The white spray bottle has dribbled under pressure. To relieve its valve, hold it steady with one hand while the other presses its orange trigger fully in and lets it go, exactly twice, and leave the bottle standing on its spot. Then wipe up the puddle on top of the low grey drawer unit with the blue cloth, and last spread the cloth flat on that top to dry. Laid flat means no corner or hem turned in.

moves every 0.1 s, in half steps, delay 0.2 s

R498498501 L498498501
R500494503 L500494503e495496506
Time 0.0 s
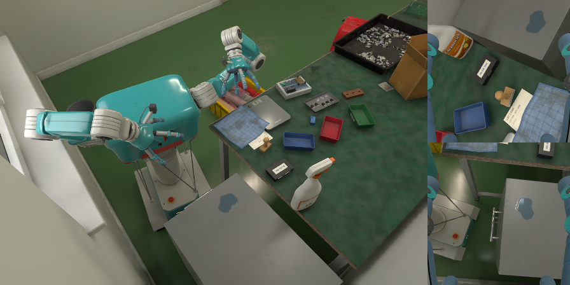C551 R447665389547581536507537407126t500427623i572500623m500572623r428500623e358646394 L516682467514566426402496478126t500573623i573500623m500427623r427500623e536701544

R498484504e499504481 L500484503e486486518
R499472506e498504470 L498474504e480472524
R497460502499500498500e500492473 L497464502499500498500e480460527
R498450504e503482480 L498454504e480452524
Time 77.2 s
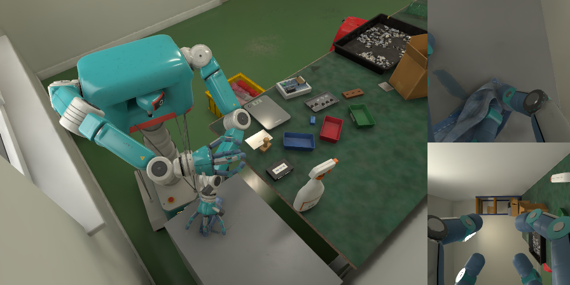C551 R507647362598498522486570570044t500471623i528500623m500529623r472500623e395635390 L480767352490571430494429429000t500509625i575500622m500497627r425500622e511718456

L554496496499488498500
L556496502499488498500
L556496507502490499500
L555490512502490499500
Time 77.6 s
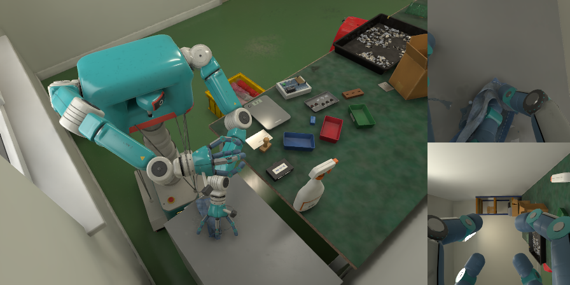C551 R507647362598498522486570570044t500471623i528500623m500529623r472500623e395635390 L492767350497571429501429429000t500509625i575500622m500497627r425500622e514717457

L552486517502492499500
L550482526504494499500
L548476530506496498500
L542468531505496497500
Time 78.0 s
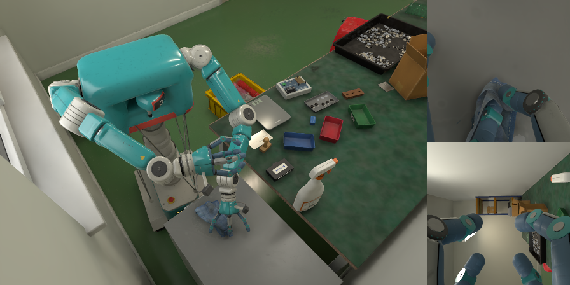C551 R507647362598498522486570570044t500471623i528500623m500529623r472500623e395635390 L504765354502572431505431428000t500509625i575500622m500497627r425500622e520715461

L536458530508498497500
L528442529508502497500e543462516
L521430527508504497500
L517422527510504497500
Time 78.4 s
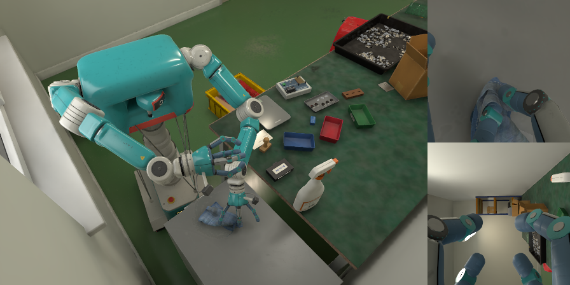C551 R507647362598498522486570570044t500471623i528500623m500529623r472500623e395635389 L512756360504575434504434425000t500509625i575500622m500497627r425500622e529710465

L513414525510504497500
L509412526510506497500
L507412524510506497500
L505410524510506497500
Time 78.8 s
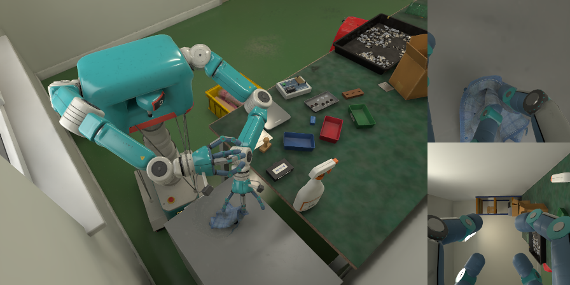C551 R507647362598498522486570570044t500471623i528500623m500529623r472500623e395635389 L515738366504580440500440420000t500509625i575500622m500497627r425500622e536699467

L500410524512506499500
L495408523512508499500
L491408521510508497500
L491408521510508497500
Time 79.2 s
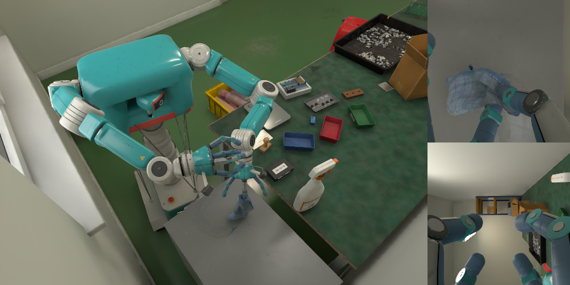C551 R507647362598498522486570570044t500471623i528500623m500529623r472500623e395635389 L515716372502585448494448415000t500509625i575500622m500497627r425500622e541688466

L488410521510508497500
L490418520509506499500
L492430516507506500500
L494450512506506498500
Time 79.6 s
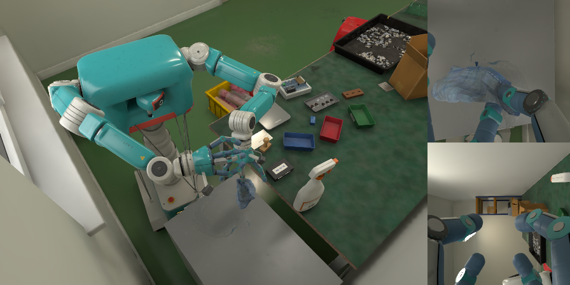C551 R507647362598498522486570570044t500471623i528500623m500529623r472500623e395635389 L513700377501588453489454412000t500509625i575500622m500497627r425500622e542677464

L496466508
L499482506
L500492503501500502500
hold
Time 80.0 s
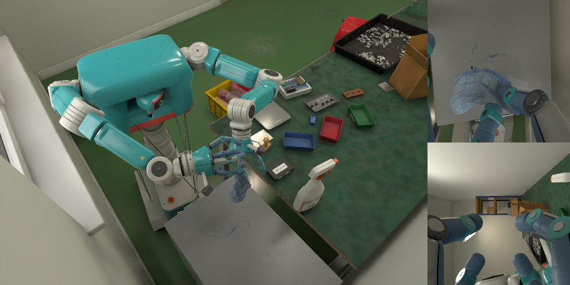C551 R507647362598498522486570570044t500471623i528500623m500529623r472500623e395635389 L512692378500590456487456411000t500509625i575500622m500497627r425500622e541672462

hold
hold
hold
hold
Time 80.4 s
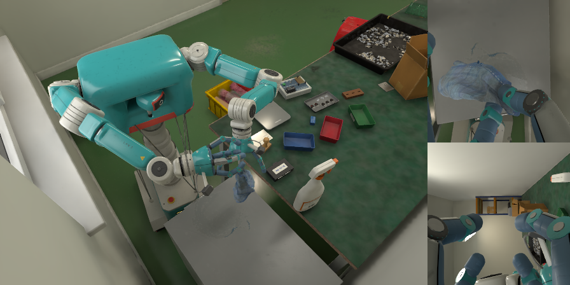C551 R507647362598498522486570570044t500471623i528500623m500529623r472500623e395635390 L512692378499590456487457411000t500509625i575500622m500497627r425500622e541672462

hold
hold
hold
hold
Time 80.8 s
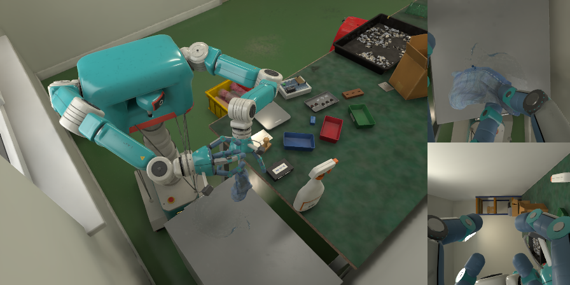C551 R507647362598498522486570570044t500471623i528500623m500529623r472500623e395635390 L512692378499590456487457411000t500509625i575500622m500497627r425500622e541672462

hold
hold
hold
hold
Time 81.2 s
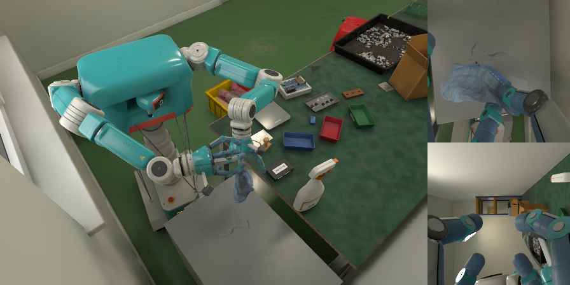C551 R507647362598498522486570570044t500471623i528500623m500529623r472500623e395635390 L512692378499590456487457411000t500509625i575500622m500497627r425500622e541672462

hold
hold
hold
hold
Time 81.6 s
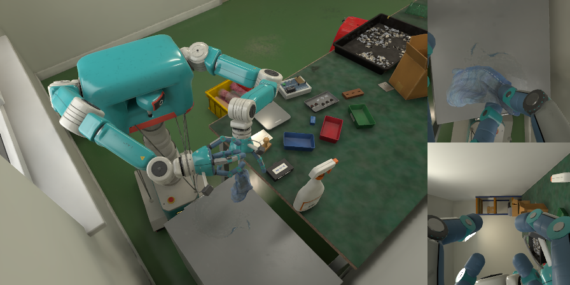C551 R507647362598498522486570570044t500471623i528500623m500529623r472500623e395635390 L512692378499590456487457411000t500509625i575500622m500497627r425500622e541672462

hold
hold
hold
hold
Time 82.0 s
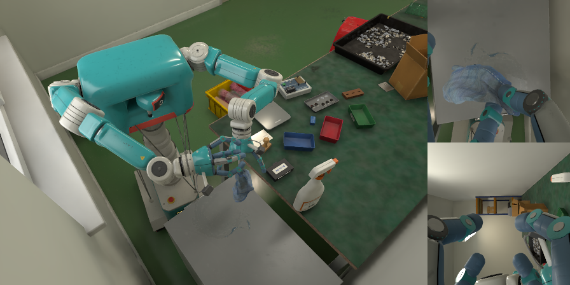C551 R507647362598498522486570570044t500471623i528500623m500529623r472500623e395635390 L512692378499590456487457411000t500509625i575500622m500497627r425500622e541672462

hold
hold
hold
hold
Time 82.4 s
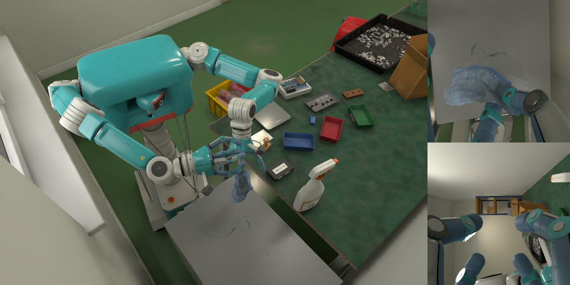C551 R507647362598498522486570570044t500471623i528500623m500529623r472500623e395635390 L512692378499590456487457411000t500509625i575500622m500497627r425500622e541672462

hold
hold
hold
hold
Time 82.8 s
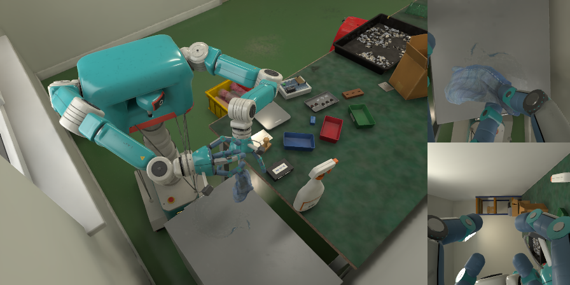C551 R507647362598498522486570570044t500471623i528500623m500529623r472500623e395635390 L512692378499590456487457411000t500509625i575500622m500497627r425500622e541672462

hold
hold
hold
hold
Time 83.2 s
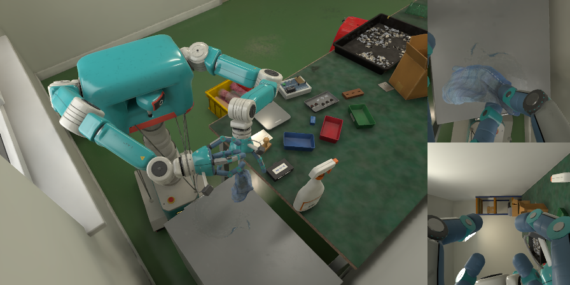C551 R507647362598498522486570570044t500471623i528500623m500529623r472500623e395635390 L512692378499590456487457411000t500509625i575500622m500497627r425500622e541672462

hold
hold
hold
hold
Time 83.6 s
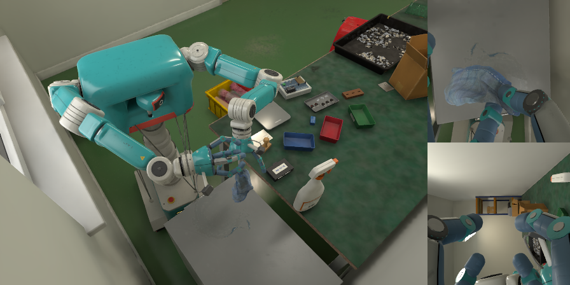C551 R507647362598498522486570570044t500471623i528500623m500529623r472500623e395635390 L512692378499590456487457411000t500509625i575500622m500497627r425500622e541672462

hold
hold
R493506500498500501500
R483516500498500504500
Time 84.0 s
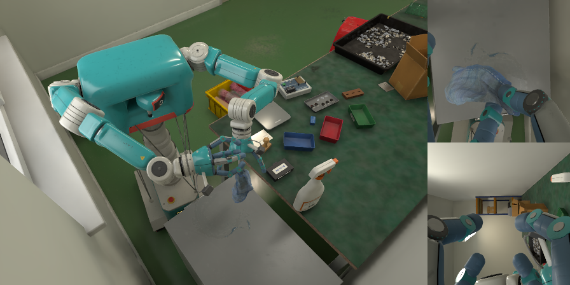C551 R507647362598498522485570570044t500471623i528500623m500529623r472500623e395635390 L512692378499590456487457411000t500509625i575500622m500497627r425500622e541672462

R472530498499500506500e467498477
R462540498497500507500e453504465
R450554496497498510500
R446560497497498512500
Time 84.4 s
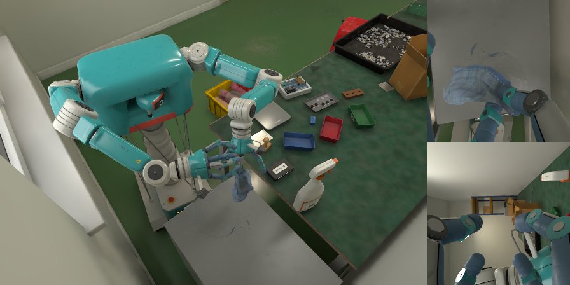C551 R500655361598503522482570569044t500471623i528500623m500529623r472500623e389635385 L512692378499590456487457411000t500509625i575500622m500497627r425500622e541672462

R443566496497498512500
R443566496497498512500
R446568500497498512500e467502484
R451568503497500512500e471504486
